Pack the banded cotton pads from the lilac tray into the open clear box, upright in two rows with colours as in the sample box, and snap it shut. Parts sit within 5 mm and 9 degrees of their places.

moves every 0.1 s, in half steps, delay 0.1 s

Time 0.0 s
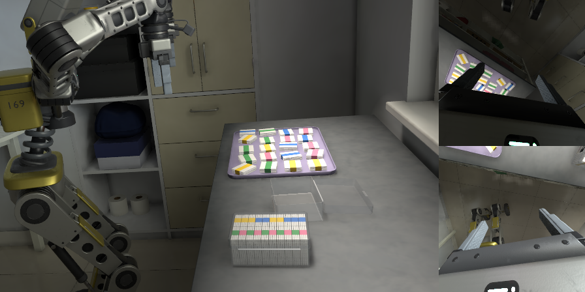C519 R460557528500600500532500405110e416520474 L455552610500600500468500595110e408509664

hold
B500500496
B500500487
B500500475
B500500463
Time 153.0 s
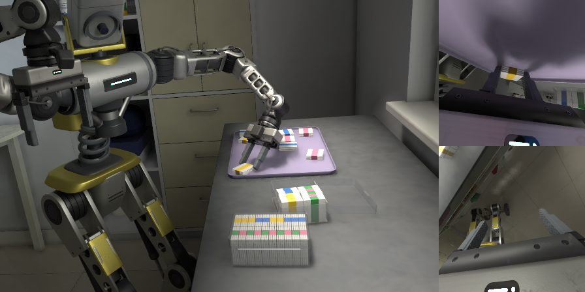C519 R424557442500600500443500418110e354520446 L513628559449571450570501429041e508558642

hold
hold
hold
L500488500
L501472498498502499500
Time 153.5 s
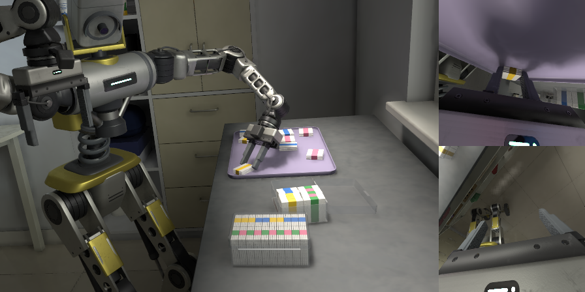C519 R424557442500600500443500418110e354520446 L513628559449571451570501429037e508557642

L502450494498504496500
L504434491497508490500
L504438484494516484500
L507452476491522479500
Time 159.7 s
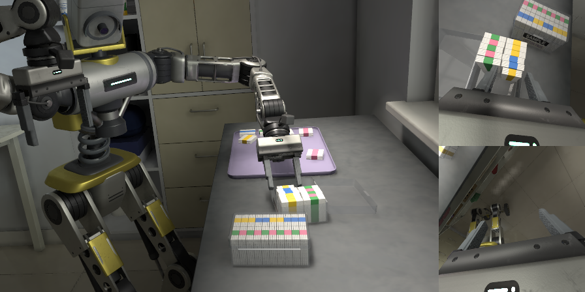C519 R424557442500600500443500418110e354520446 L532616492503570429400500496059e523563602

L500496500
L500486500
L500476503501500498500
L507464517510502497500
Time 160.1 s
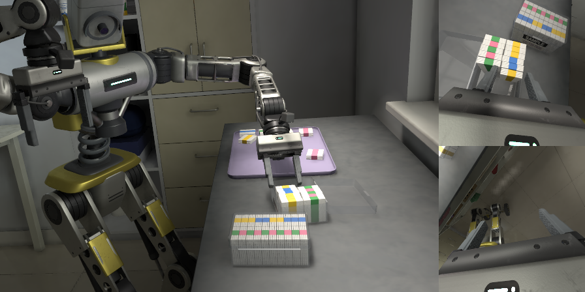C519 R424557442500600500443500418110e354520446 L532613492503570429400500496059e523562602

L515458533520504497500
L522468548528506498500
L525482557534506497500
L527488561536506494500
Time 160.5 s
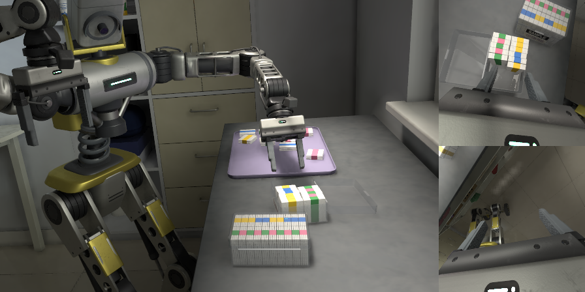C519 R424557442500600500443500418110e354520446 L537607502502583444400503500059e524554604

L526490563536506494500
L526492563537506497500
L527494561537506497500e499468494
L528496560536506494500
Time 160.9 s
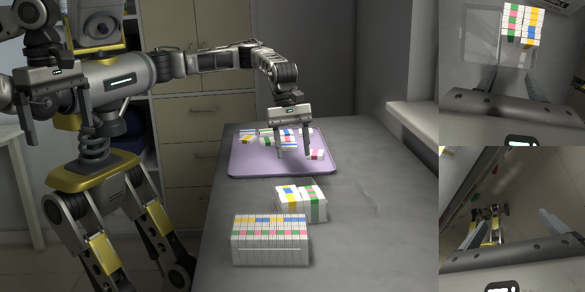C519 R424557442500600500443500418110e354520446 L543605516503595468400506506059e524548604

L527496561536506494500
L527498561536506494500
L527500559535506496500
L525502557535506496500
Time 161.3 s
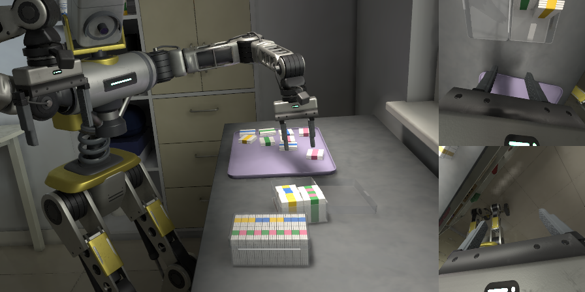C519 R424557442500600500443500418110e354520446 L549604530506600494401507512059e524544601

L527504559535506496500
L527506559535506496500
L527512561535506496500
L527516561536506494500
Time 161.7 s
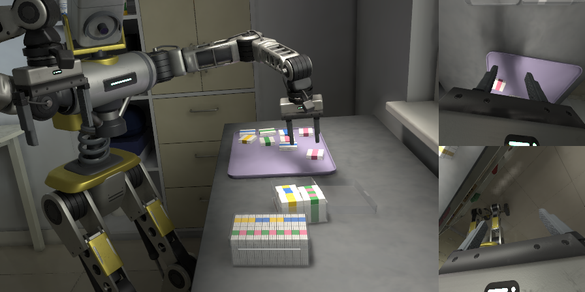C519 R424557442500600500443500418110e354520446 L555606543510597521402506519059e524543598

L527518561536506494500
L527522561536506494500
L526526563535506496500
L527528561535506496500
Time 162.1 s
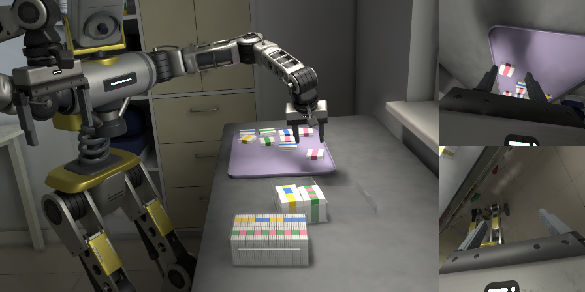C519 R424557442500600500443500418110e354520446 L561610557515588546403504525059e524544595

L527528559536506494500
L523528554533506495500
L519524546527504497500
L512516528517502497500
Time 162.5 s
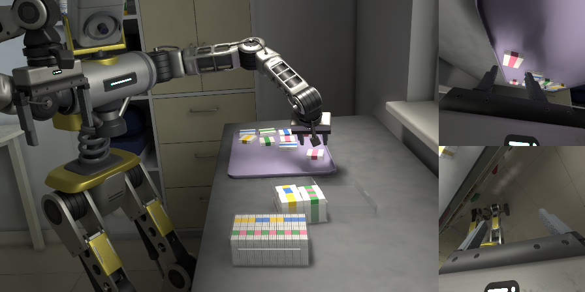C519 R424557442500600500443500418110e354520446 L566616568520574565404500529059e524548592

L506508512
L502502504
L500500503500500500500
L500500500
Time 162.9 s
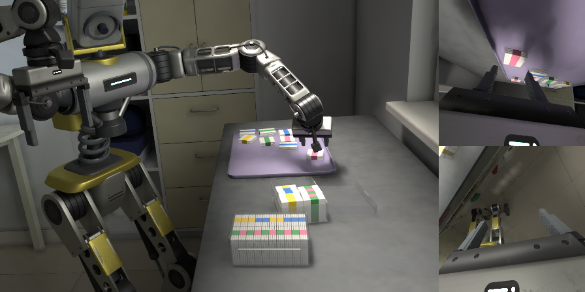C519 R424557442500600500443500418110e354520446 L567617570521571567404500529059e524549592

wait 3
L497506500
L497516500502500501500
L498528503
L499536502
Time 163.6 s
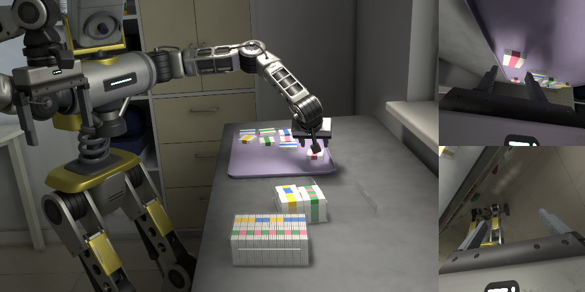C519 R424557442500600500443500418110e354520446 L566620570520571567404500529059e524551591

L499538502
L499534502501500498494e498512489
L500522500
L498510499
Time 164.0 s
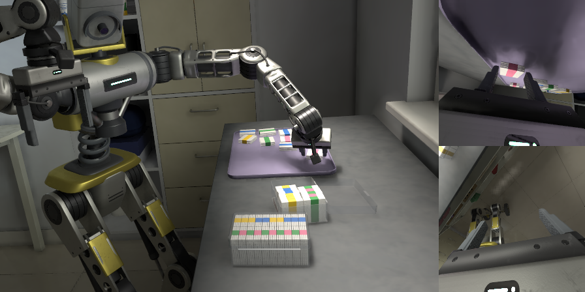C519 R424557442500600500443500418110e354520446 L566627571521570568404500529053e524554589

hold
hold
L501500498500500500484
hold
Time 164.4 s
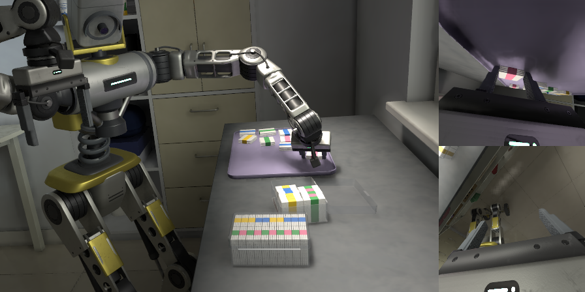C519 R424557442500600500443500418110e354520446 L566628571521570568404500529053e524554589

L500500500
hold
hold
hold
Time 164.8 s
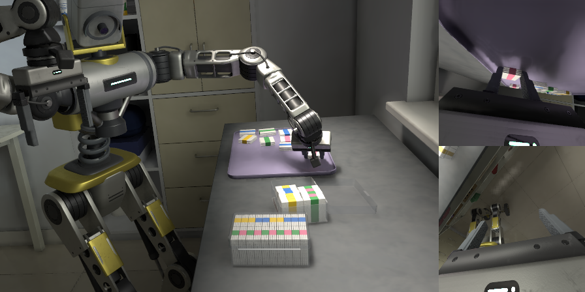C519 R424557442500600500443500418110e354520446 L566628570521570568404500529038e524554588

L500488500
L500472500499500502500
L499446492494500501500
L494426484489498502500
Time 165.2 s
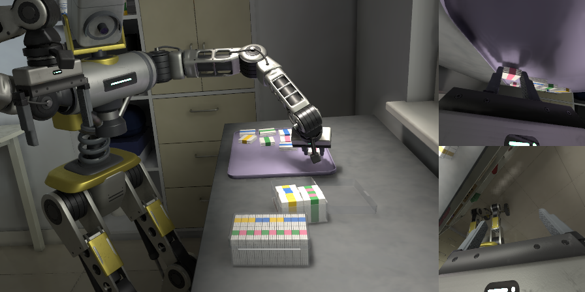C519 R424557442500600500443500418110e354520446 L566622570520572567404500529037e524551591

L489424467478496504500
L484434454468494504500
L483444448465492504500
L483450448464494506500
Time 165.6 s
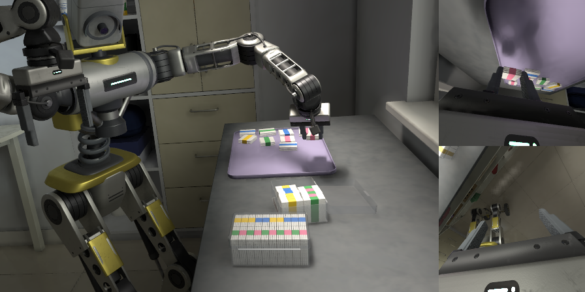C519 R424557442500600500443500418110e354520446 L563607561516585550403503525038e524542596

L483458448462494505500
L483464448462492505500
L483472448464494506500
L483480448464494506500
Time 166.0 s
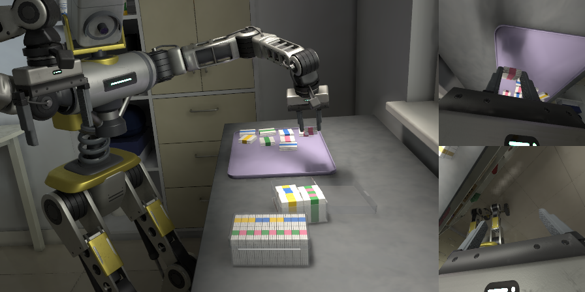C519 R424557442500600500443500418110e354520446 L559598549511596525402506519038e523540601

L483488448464494506500
L483492448465494504500
L482498450465494504500
L483500451465494504500
